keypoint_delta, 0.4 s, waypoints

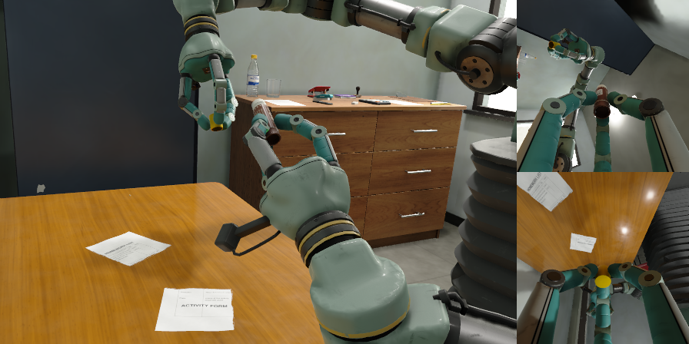R -63 122 773, 22 83 -51, 96 -28 -5, 15, tips 0 -16 146, 13 8 146, -13 7 146. L 20 95 549, -35 -50 79, -70 -43 -57, 15, tips 0 15 147, 15 -9 146, -12 -7 146. Camera 341, 1 26 97, 100 -6 0

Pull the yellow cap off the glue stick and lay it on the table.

R499582528480528579453544578t501508497i487494493m511495494 L500500500510506509490494492t501492496i491506495m506504497
